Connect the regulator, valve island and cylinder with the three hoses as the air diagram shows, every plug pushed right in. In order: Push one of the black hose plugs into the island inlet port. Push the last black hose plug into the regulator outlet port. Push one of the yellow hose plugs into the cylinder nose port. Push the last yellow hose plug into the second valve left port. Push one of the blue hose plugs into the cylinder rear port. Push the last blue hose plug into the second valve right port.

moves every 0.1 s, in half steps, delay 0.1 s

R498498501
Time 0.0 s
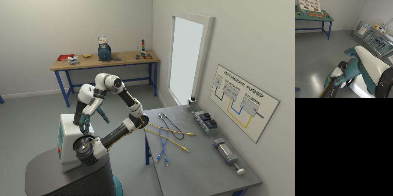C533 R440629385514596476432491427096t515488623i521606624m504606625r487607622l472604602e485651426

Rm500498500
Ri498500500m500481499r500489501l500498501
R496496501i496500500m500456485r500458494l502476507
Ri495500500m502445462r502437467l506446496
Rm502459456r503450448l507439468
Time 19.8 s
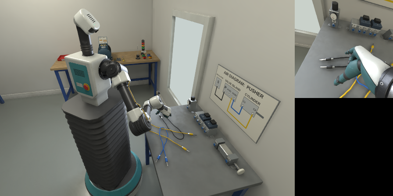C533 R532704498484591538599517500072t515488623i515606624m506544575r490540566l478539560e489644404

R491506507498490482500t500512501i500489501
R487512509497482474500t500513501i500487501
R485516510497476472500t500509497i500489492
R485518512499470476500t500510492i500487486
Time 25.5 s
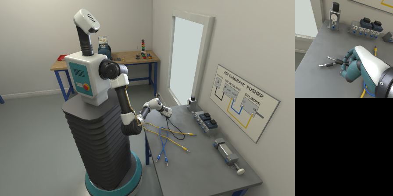C533 R538712503497593536599507492000t518534607i519554608m507545563r490542556l478542551e475659416

R525498495495538506500
R525498493495538506500
R525498493495538506500
R525498493497540506500
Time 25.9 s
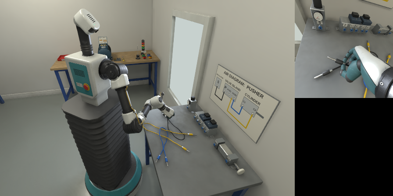C533 R543712501502594534594510466000t518534607i519554608m507545563r490542556l478542551e476663423

R523496494497538506500
R525496493497538506500
R525496493499538508500
R525498493499540508500
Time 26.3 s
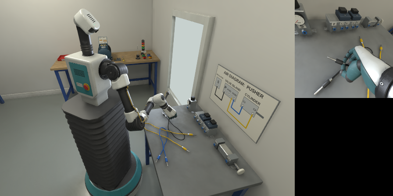C533 R549712499507595532581514443000t518534607i519554608m507545563r490542556l478542551e479665430

R525498493499540506500
R525498493499538506500
R525496491499538506500
R525496491501538506500
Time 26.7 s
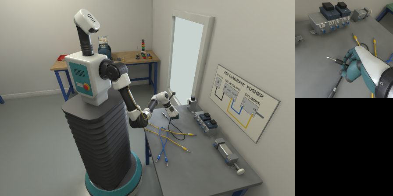C533 R554712497511595530562517423000t518534607i519554608m507545563r490542556l478542551e484665436

R525498493501538506500
R523498492501540506500
R525498493503540506500
R525500491503538506500
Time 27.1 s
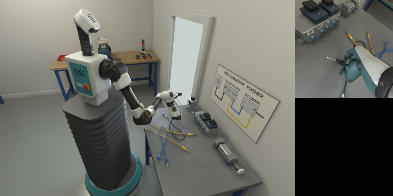C533 R559712495514595528538521410000t518534607i519554608m507545563r490542556l478542551e490664442

R531502493503538506500
R539506496503536506500
R554514504504528504500
R565520511502516502500
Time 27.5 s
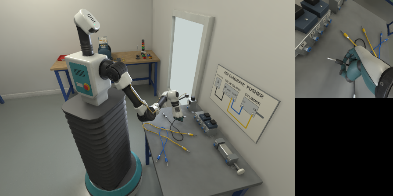C533 R567713494517595526513524404000t517534607i519554608m507545563r490542556l478542551e497661448

R561518515t501508496i501493496r500501499
R549510513t501510495i501491495
R525502507t501511494i501490494
Rt502513493i502489493
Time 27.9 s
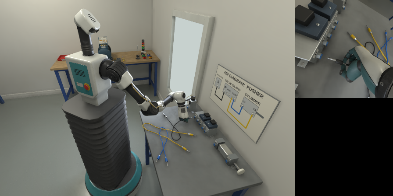C533 R578717496518595526508525404000t517535607i519554608m507545563r490543556l478542551e502658459

Rt501508496i500493496m500501499
Rt502507497
hold
hold
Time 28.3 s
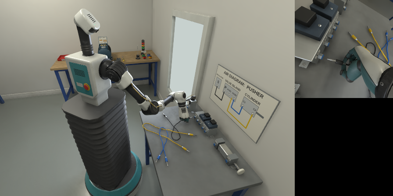C533 R579717496518595526508525404000t516535606i519554608m507546562r490543556l478542551e503658460

hold
hold
R498496498
hold
hold
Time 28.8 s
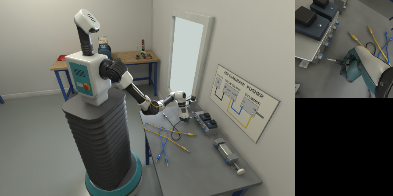C533 R579717496518595526508525404000t516535606i519554608m507546562r490543556l478542551e503658460

hold
R504494504502502502500
R509492507502504504500
R511492507
R510496505
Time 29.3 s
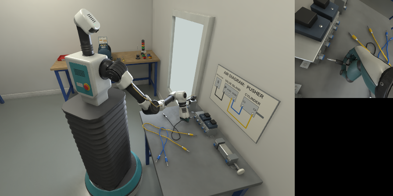C533 R580717496517595527507526404000t516535606i519554608m507546562r490543556l478542551e504657461

R508498503
R508496503
R508496503
R508496503
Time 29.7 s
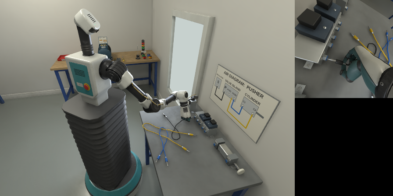C533 R582717497516595527506526404000t516535606i519554608m507546562r490543556l478542551e505656464

hold
hold
hold
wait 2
R504494500t502510496i502491495m500500501
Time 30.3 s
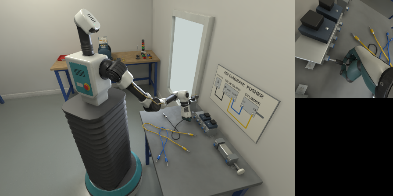C533 R583717497517595527506526404000t516535606i519554608m507546562r490543556l478542551e506655465

R510494503t502510495
R514494504
R513492505t503511495i501489494
R515492506t503513493i501488492
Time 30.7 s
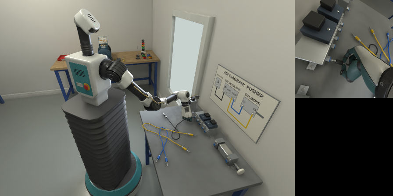C533 R585717497516595526506526404000t516535606i520554608m507546563r490543556l478542551e506654467

R519492508t504515492i502486491
R517492506t504517491i503484490
R517490506t505518489i504483488
R521486506t505520488i504481486
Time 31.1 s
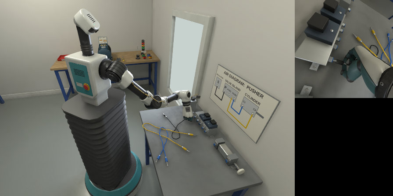C533 R587717498516595526506526403000t514536606i519554608m507546563r490543556l478542551e508653470

R525484509
R529482511
R531482511t507519488
R531480511
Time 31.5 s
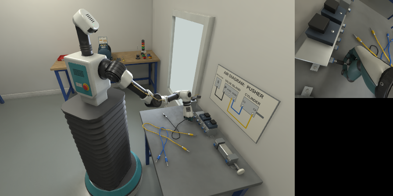C533 R587717498515595526505525403000t513538605i519555608m507546563r490543556l478542551e509651472

R531480511
R533482512
R531482509
R523482507
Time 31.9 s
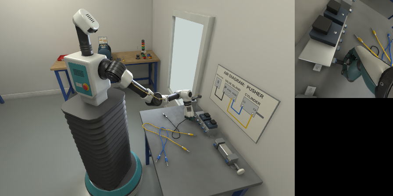C533 R590717499516595526505526403000t513538606i519555609m507546563r490543555l478542551e510650474

R519482506
R521484506
R523488507
R523490507
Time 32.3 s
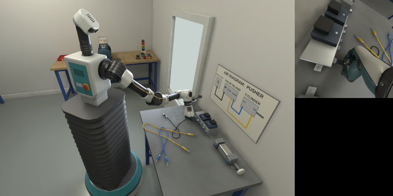C533 R590717499516595526505526403000t513538606i519555609m507546563r490543555l478542551e510650475

R523490507
hold
hold
R516492504
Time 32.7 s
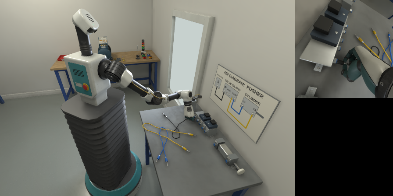C533 R590717499516595526505525403000t513538605i519555608m507546563r490543555l478542551e510649476

R508494503t507518489
R504494500t506512493i503486491m500500502r500499502l500499501
R500496500t504501500i500499497m500498507r500499504l501498505
R500494500t504493502i499509500m500500508r500498508l501497506
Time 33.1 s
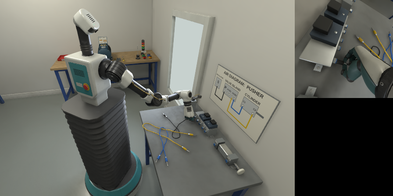C533 R590717499517595526506526404000t514537605i519555608m507545564r490542557l478542551e509650474

R498490500t504492502i499511500m500499508r500499505l501498507
R488474499498496496500t504491502i499510500l500499504
R472460497497490492500t501495500i499504500m500499503r500500502
R462458498492480485500t500499499l500500501
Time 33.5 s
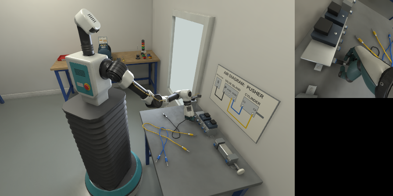C533 R589715499518595526508525404012t518528608i518566607m507544573r490541563l479539559e509652471

R460468500488474481500t499502499i500499500r500500502
R461480504486470480500r500500502
R463486504484468478500i500499500
R465488504484468478500
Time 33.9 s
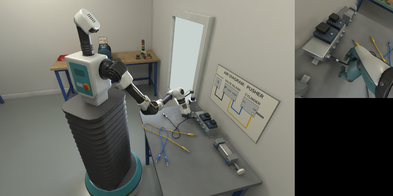C533 R582709499525594522528515405011t517529607i517566608m507543574r490541565l479539559e502659461

R465490504484468478500
R467490506484468480500
R465492504482468482500
R465494504484468484500
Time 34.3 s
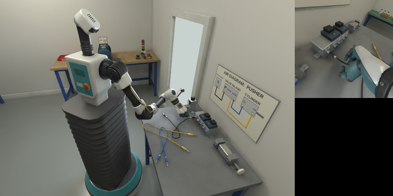C533 R576707500534592518549498413010t517529607i517565608m507543574r490541566l479539559e492664455

R465494504483466486500
R465494504485464488500
R465494504485464488500
R465496504485466490500
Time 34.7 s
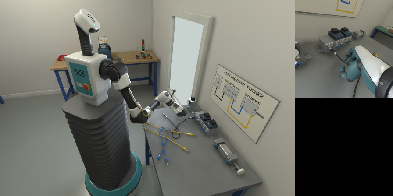C533 R569707501538591516568484428010t517529607i517565608m507543574r490541566l479539559e484667449

R465496504485466492500
R465498504487464493500
R466498502489462495500
R468500502488462499500
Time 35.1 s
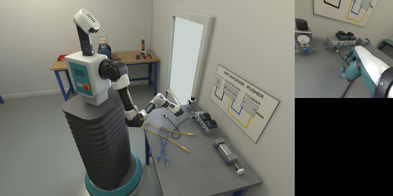C533 R562707502539591516582474449010t517529607i517565608m507543574r490541566l479539559e477669442

R470498503490464501500
R469500505492464503500
R471500505493464505500
R471502505495464510500
